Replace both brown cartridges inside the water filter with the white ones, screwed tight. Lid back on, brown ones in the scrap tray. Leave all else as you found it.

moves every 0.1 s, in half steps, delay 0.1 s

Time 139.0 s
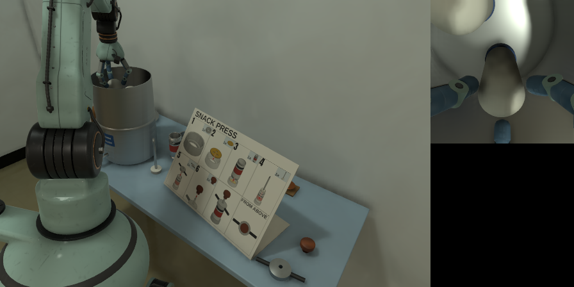C535 R406610504494600504403496475054t500465647i530518647m470517647e424513422

R500500500506382495500
R500504500508384494500
R500508500507386492500
R500512500505400494500
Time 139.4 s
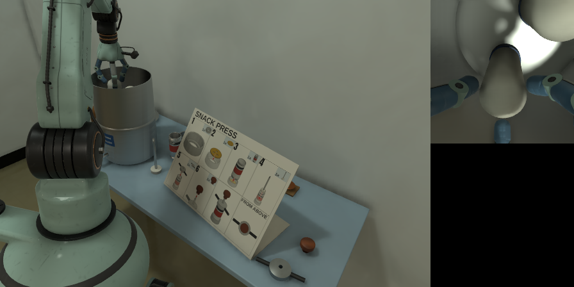C535 R406611504494600504457501410054t500465647i530518647m470517647e424514422

R500514500505416496500t500506500i495497500m505497500
R500510500503452498500t500512500i490494500m510494500
R500504500502484499500i490494500
Rt500507497i490494496m510494496
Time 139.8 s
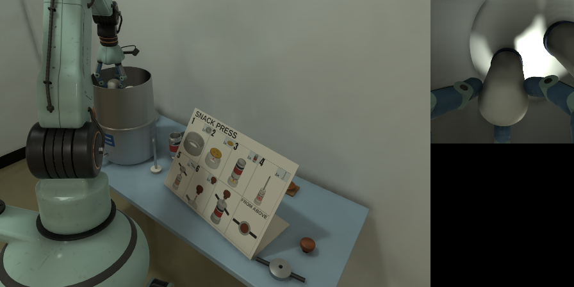C535 R406612504494600505496504400044t500471648i527516648m474515648e424514423

Rt500517491i477486487m523487487
Rt500528484i465479476m535480476
R500500500500506500500
R500498500498534501500
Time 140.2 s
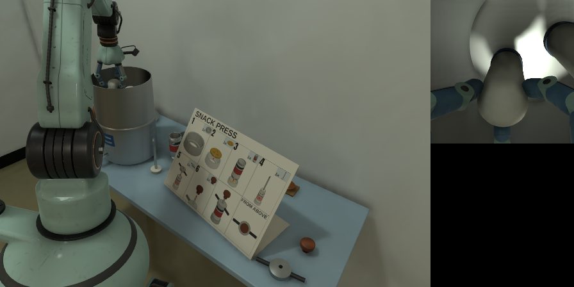C535 R406613504494600504494504400042t500472646i526515646m476514646e424514423

R500498500495568504500
R500498500495594506500
R500498500495608506500
R499498498495614506500
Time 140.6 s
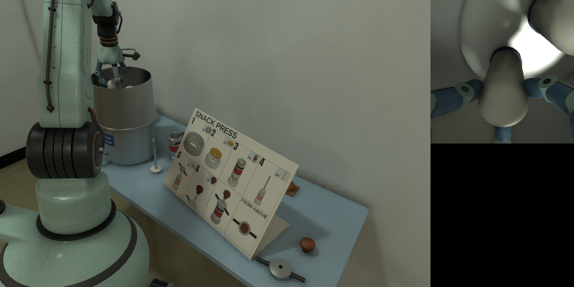C535 R406613504494600505435500424042t500472645i526515646m476515646e424514423

R499498498493616508500
R499498498493618508500
R499498498493618508500
R497498500494618509500t500526488
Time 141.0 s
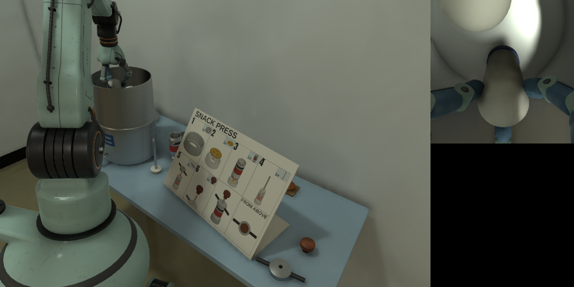C535 R407613504495600505400495501041t500472645i526515646m476515646e424514423

R497498500493618510500
R497498500493616510500
R496498501494616509500
R496498501494618509500
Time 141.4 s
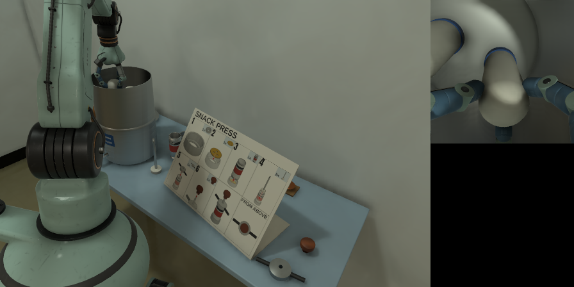C535 R407613504496600504437494578041t500472645i527515647m476516646e424514423

R496498501495618511500t500525489i464480476m532478478
R496500501495618511500
R497500502495618511500
R497500502497618510500
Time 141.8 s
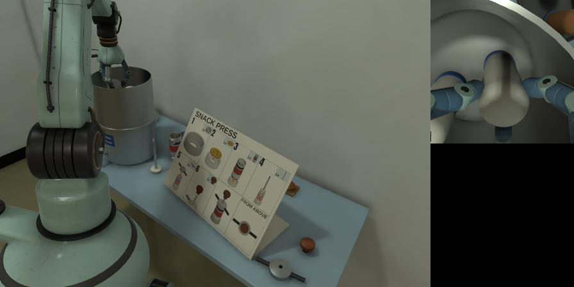C535 R407613504495600503521498598041t500472645i526515647m476515646e424515423

R497498502497616510500
R497500502497616510500
R497500502496618508500
R497500502496618508500
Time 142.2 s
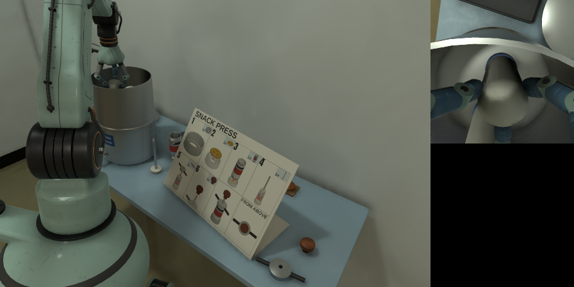C535 R407613504495600503589503546041t500471645i526515647m476514645e424515423

R497500502496616508500t500527488m531480480
R498500504498616507500
R498500504498618507500
R498500501498618507500
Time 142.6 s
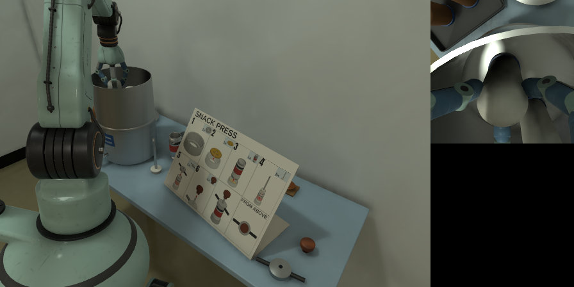C535 R407613504494600504592507462042t500471646i526514646m476514645e424514423

R498500504495616506500
R498500504494604505500
R500500503495584504500
R500500503498550501500t500528487i466480478
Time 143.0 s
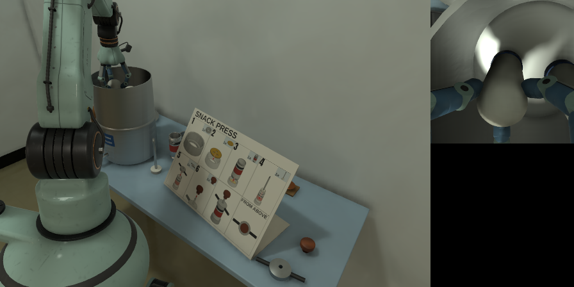C535 R406613504494600504540506409041t500471646i525515646m475514645e424514423

hold
R498500501501502502500
hold
hold
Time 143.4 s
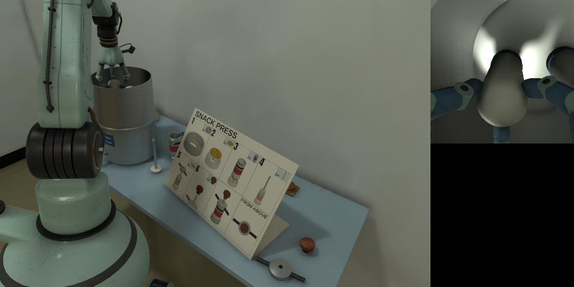C535 R406613504494600504533506406042t500471646i526515646m475514646e424514423

Rt500522490i474484485m525485486
Rt500508498i490494497m509494497
Rt500499500i501500500m499500500
Rt500497500i502501500m498501500
Rt500496500i503501500m497501500
Rm498501500
hold
